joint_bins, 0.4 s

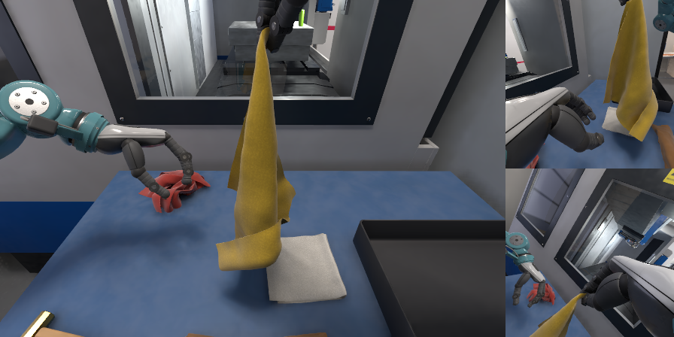R joints 135 30 -68 106 82 -81 65, 486 -17 440, 26 29 -92, 88 32 34, 0, tips 11 40 124, 21 45 124, 7 52 127. L joints 96 53 -72 94 127 -61 -3, 523 136 207, -37 -50 -79, -69 71 -13, 28, tips 15 -25 125, 21 -68 125, 4 -69 125. Torso joints 200. Base. Head 0 36. Camera 203 0 469, 81 0 -58, 0 -100 0

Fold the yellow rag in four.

128 128 128 128 128 128 128 0 128 128 128 128 128 128 128 128 128 112 134 128 133 151 158 146 74 128 128 128 128 128 128 128 128 128 128 128 128 128 128 128
